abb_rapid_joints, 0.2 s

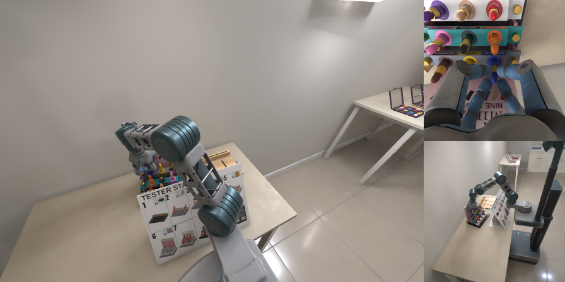R joints 2 -36 24 95 18 49 -12, 641 189 158, 27 -7 -96, 83 53 20, 20, tips 0 -19 157, 19 0 157, 0 20 157, -20 0 157. Torso joints 576. Base. Camera 17 126 759, 70 -33 -63, -43 -90 0
MoveAbsJ [1.7,-36.5,23.6,95.1,18.5,49.0,-11.9], vmax, fine, tool0;
g_MoveTo 20.2;
Set_thumb [0.0,-19.3,157.2];
Set_index [19.2,0.0,156.6];
Set_middle [0.0,19.9,157.3];
Set_ring [-19.7,0.0,156.8];
Set_torso [575.6];
Set_base [0.0,0.0,0.0];

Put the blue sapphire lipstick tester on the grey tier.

MoveAbsJ [1.1,-36.0,22.4,93.6,19.6,51.5,-13.2], vmax, fine, tool0;
g_MoveTo 21.0;
Set_thumb [0.0,-20.4,157.2];
Set_index [20.2,0.0,157.6];
Set_middle [0.0,20.2,157.3];
Set_ring [-20.0,0.0,156.8];
